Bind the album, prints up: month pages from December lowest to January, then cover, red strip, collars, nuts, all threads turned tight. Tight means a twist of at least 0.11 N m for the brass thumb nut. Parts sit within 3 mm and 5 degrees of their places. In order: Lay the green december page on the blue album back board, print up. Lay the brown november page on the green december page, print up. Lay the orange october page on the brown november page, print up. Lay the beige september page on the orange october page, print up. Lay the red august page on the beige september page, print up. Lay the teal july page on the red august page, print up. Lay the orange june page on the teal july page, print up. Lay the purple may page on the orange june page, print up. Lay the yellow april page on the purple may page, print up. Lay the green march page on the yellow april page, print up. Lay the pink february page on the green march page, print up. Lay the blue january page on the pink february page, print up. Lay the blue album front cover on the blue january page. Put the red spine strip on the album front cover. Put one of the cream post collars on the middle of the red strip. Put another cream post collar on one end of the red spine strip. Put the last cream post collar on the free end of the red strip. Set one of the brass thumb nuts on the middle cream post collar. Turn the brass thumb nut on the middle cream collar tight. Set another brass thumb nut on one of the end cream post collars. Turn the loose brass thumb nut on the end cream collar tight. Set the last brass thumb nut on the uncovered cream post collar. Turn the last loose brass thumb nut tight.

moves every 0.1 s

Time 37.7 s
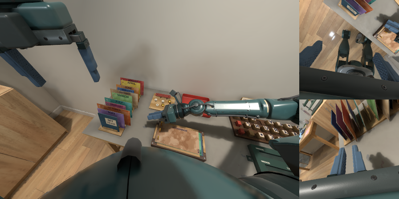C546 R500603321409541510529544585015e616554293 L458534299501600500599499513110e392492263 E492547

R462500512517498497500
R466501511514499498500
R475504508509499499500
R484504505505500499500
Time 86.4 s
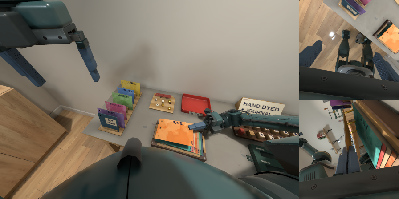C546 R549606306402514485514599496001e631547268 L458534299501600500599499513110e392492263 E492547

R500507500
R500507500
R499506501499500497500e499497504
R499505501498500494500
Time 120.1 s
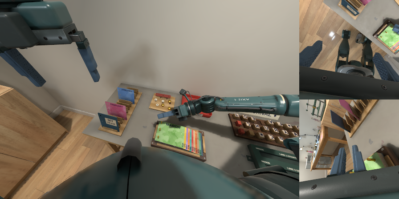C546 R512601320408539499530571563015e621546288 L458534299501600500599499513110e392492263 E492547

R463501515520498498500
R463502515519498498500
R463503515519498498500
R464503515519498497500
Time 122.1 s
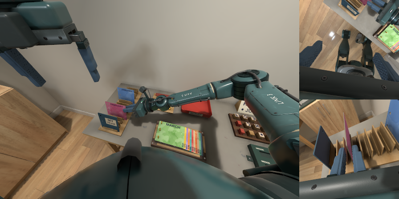C546 R469608336411541517528522594015e584551315 L458534299501600500599499513110e392492263 E492547

R491504501
hold
hold
R501500500500500500485
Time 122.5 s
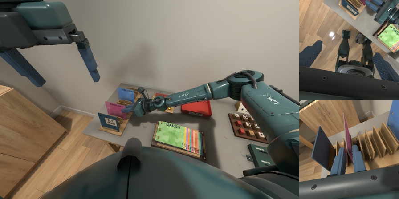C546 R467609336411541517528522594015e582552316 L458534299501600500599499513110e392492263 E492547

hold
R500500500
hold
hold
hold
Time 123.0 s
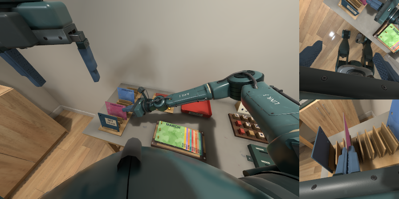C546 R467608336411541517528522594001e582552316 L458534299501600500599499513110e392492263 E492547

R501496500
R503491500
R510486498
R518484493
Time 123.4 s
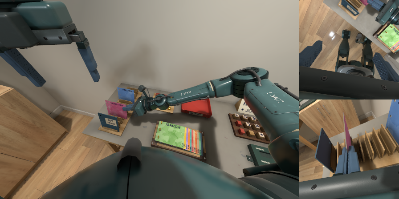C546 R469605336411541517528521594001e584548316 L458534299501600500599499513110e392492263 E492547

R530487488
R541492486
R546496485498500501500
R546498486497500501500
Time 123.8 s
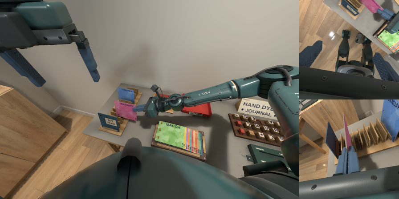C546 R485601330410541517528522593001e600545308 L458534299501600500599499513110e392492263 E492547

R539498488493500501500
R532496489489501502500
R526495490485501502500
R522493490482501503500
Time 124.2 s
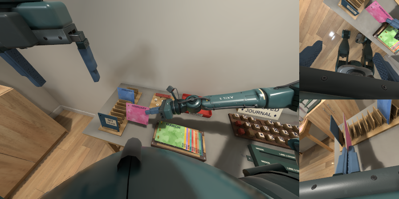C546 R500599325410541512529537588001e614546296 L458534299501600500599499513110e392492263 E492547

R520493491482502503500e514496484
R521493491482502503500
R521492492482502503500
R521493491481502503500
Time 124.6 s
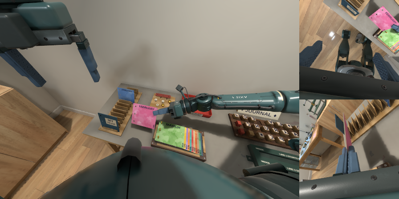C546 R509596321408539504529561574001e621545288 L458534299501600500599499513110e392492263 E492547

R521493491481501503500
R521493491482501503500
R521495492482502503500
R521497492482502503500
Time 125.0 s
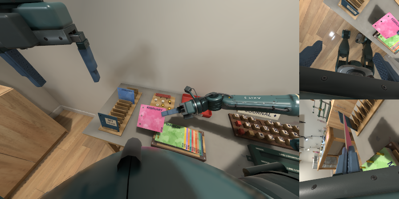C546 R518593317406534496527580554001e626543281 L458534299501600500599499513110e392492263 E492547

R521501492482502503500
R520506491482501503500
R520510491482501503500
R521512492482502502500
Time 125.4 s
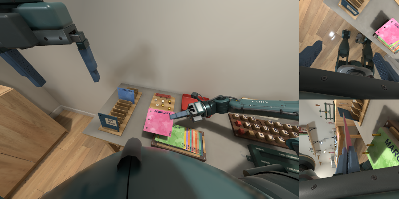C546 R528595313404527490523593529001e629544275 L458534299501600500599499513110e392492263 E492547

R521512492482502502500
R521512492482501503500
R519511492484501503500
R515511494487501502500
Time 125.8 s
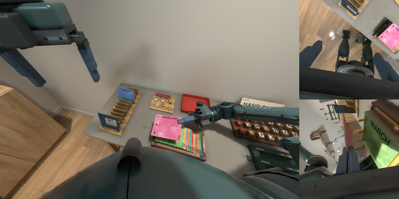C546 R536600309403520486520598504001e630545272 L458534299501600500599499513110e392492263 E492547

R510511496491501501500
R505510498495500501500
R501507499
R500504500500500500500e498499505
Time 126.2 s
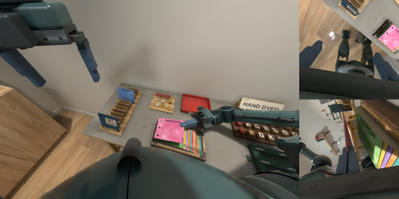C546 R539604308403517485518598494001e629546273 L458534299501600500599499513110e392492263 E492547

R500502500
R500501500
hold
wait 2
R500501501
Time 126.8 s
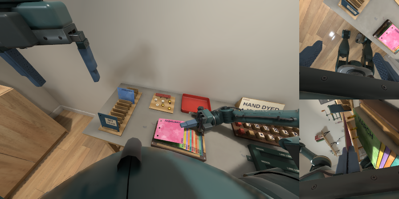C546 R539605308403517485518598495001e629546274 L458534299501600500599499513110e392492263 E492547

R501502501
R502504501
R502506501
R501507500500500499500
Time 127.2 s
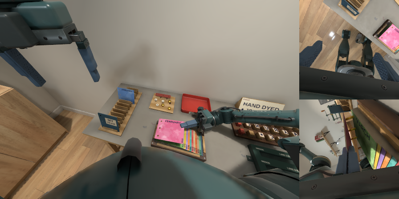C546 R540607308403517485518598495001e629546275 L458534299501600500599499513110e392492263 E492547

R500507500500500498500
R500506500499500497500
R500504500498501496500
R500502500
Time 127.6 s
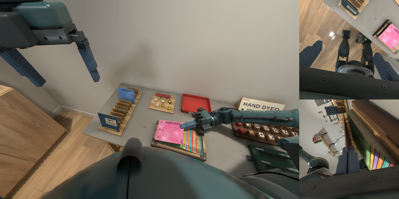C546 R540609308403521485522597493001e628546275 L458534299501600500599499513110e392492263 E492547

R500501500500500499500
hold
hold
R500499500500500500514
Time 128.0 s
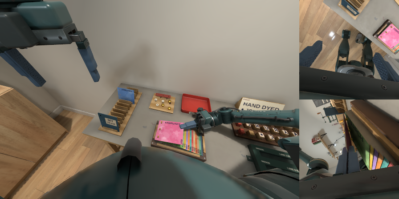C546 R540609308403522485523597493001e628546275 L458534299501600500599499513110e392492263 E492547

hold
R500500500
hold
hold
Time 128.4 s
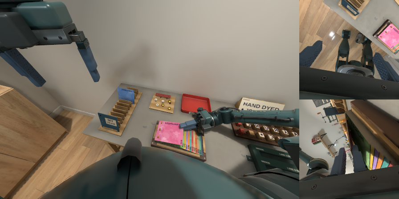C546 R540609309403522485523597493015e628546275 L458534299501600500599499513110e392492263 E492547

R503502499
R507503498500500499500
R515504495
R521502494500499499500
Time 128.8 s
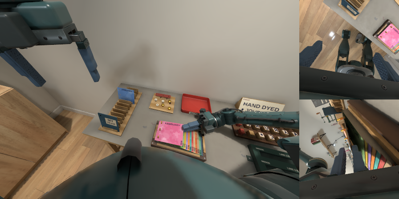C546 R544610307404523485524597493015e629546273 L458534299501600500599499513110e392492263 E492547

R522495494500499499500
R517488497502500499500
R505486504506499499500
R492488512510498499500
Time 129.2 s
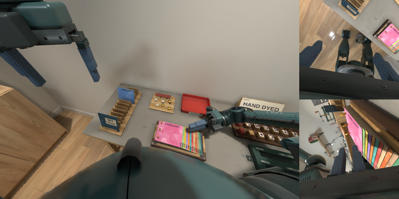C546 R549606307404525486526597499015e632543267 L458534299501600500599499513110e392492263 E492547

R481493520514498499500
R474498525518498498500
R469499528520497498500
R467499530520497498500
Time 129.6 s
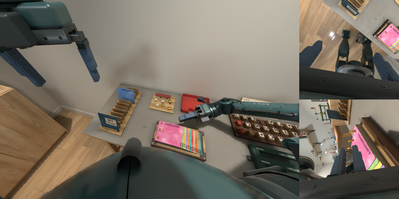C546 R538605318406532489528592526015e629544275 L458534299501600500599499513110e392492263 E492547

R467499531519498498500e484502530
R467499530519498498500
R467499530519498497500
R467499531519498497500
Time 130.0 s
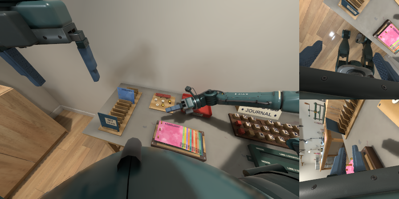C546 R523604332407538496530580552015e621545288 L458534299501600500599499513110e392492263 E492547

R467499531519498498500
R467499531520498498500
R468499530520498498500
R468498529519498498500
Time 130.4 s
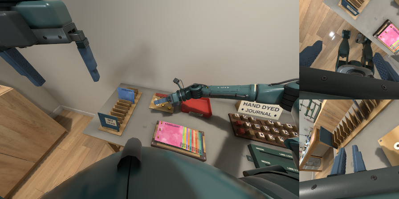C546 R509604345409541504530560574015e612548298 L458534299501600500599499513110e392492263 E492547

R468498529519498498500
R468498530519498498500
R468499530519498498500e471505519
R469499528519498498500e470505518
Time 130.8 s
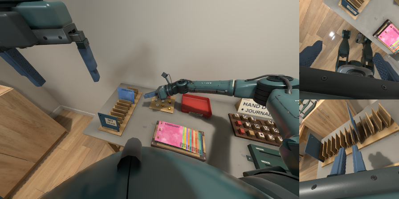C546 R495603359410542512529536589015e600551307 L458534299501600500599499513110e392492263 E492547

R471500524516499498500
R474502519512499498500
R481502512507499499500
R489502506503500500500
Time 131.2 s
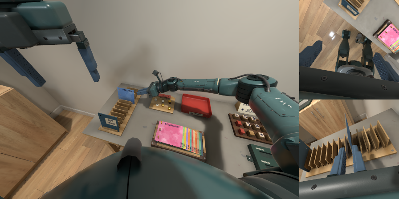C546 R486604366411541517528521594015e589554313 L458534299501600500599499513110e392492263 E492547

R496502502
hold
R500500500
hold
R499500500
R495502501
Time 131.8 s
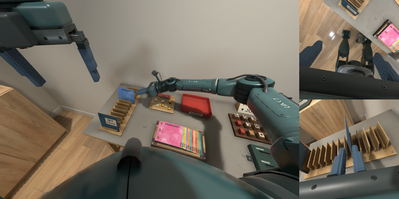C546 R485604366411541518528521594015e588554313 L458534299501600500599499513110e392492263 E492547

R490504502
R485507502
R481509503
R483508503
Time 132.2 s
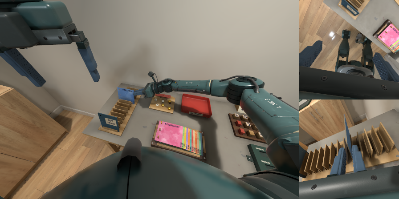C546 R479607367411541517528521594015e582557315 L458534299501600500599499513110e392492263 E492547

R488505502
R494503501
hold
hold
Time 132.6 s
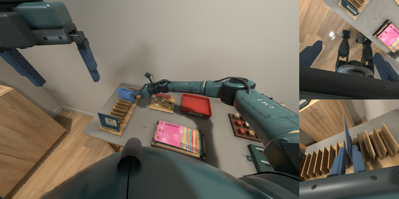C546 R475608368411541517528521594015e579558315 L458534299501600500599499513110e392492263 E492547

R500500500499500500485
hold
R500500500500500500500
hold
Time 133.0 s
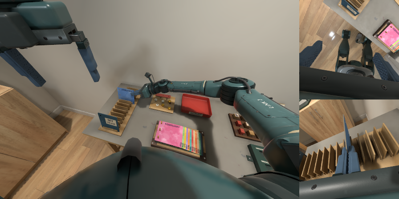C546 R475608368411541517528522594001e579558315 L458534299501600500599499513110e392492263 E492547

hold
hold
R501496500
R503491500
R510486497
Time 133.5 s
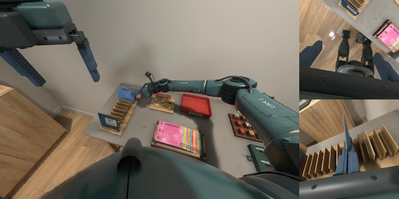C546 R476607368411541517528521594001e580557315 L458534299501600500599499513110e392492263 E492547

R518484493
R531487488
R541492486
R545496485498500500500
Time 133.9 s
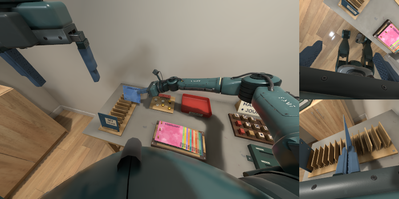C546 R489601363411541518528521594001e593552311 L458534299501600500599499513110e392492263 E492547

R544497484497500501500
R537497481493500502500
R528496479488501502500e523491485
R521494478484501502500e518487488
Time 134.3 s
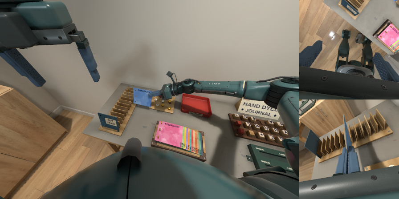C546 R504600355410541514529531590001e607549303 L458534299501600500599499513110e392492263 E492547

R518494477482502502500e516489488
R517494477482502503500e516491487
R517493477482502503500
R517493477481502503500
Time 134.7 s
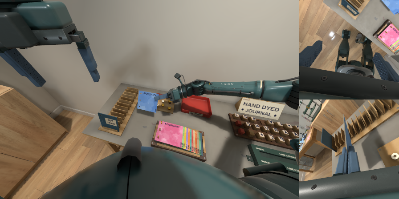C546 R512597345408540506529556578001e614545297 L458534299501600500599499513110e392492263 E492547

R517492477482501503500
R517493477482501503500
R516493477482502502500
R516494477482502502500
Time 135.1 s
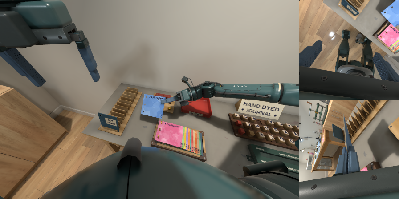C546 R519594334407536498528576559001e620542290 L458534299501600500599499513110e392492263 E492547

R517497476482501503500
R517502476482501503500
R517507477481502503500
R517509477481502503500
